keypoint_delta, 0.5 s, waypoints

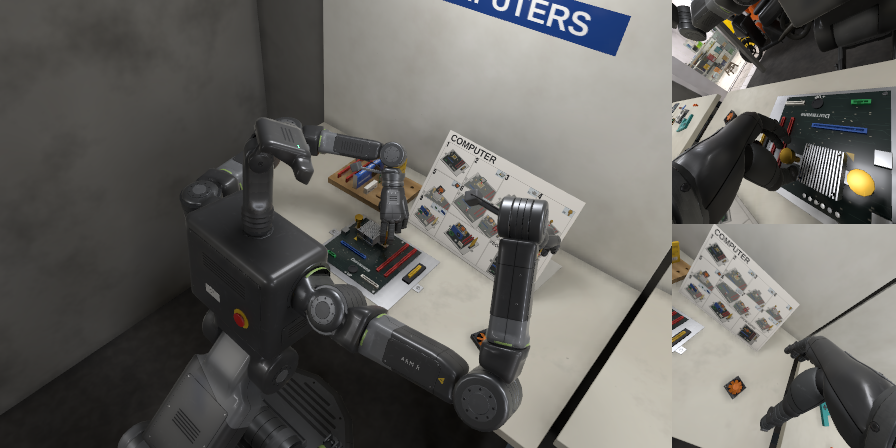R 367 776 707, 0 100 0, 69 0 72, 96, tips 15 -12 123, 21 106 124, 4 106 125, -13 107 122, -28 104 102. L 146 1041 1052, 0 100 0, 0 0 100, 34, tips 15 -22 124, 24 -72 126, 6 -72 125, -9 -40 65, -21 -39 59. Base. Camera 1110, 0 69 72, 100 -1 0

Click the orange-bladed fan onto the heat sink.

R500500500 L500464500500500496500500505t500500500i500500500m500499500r500500500l500500500 B500500500
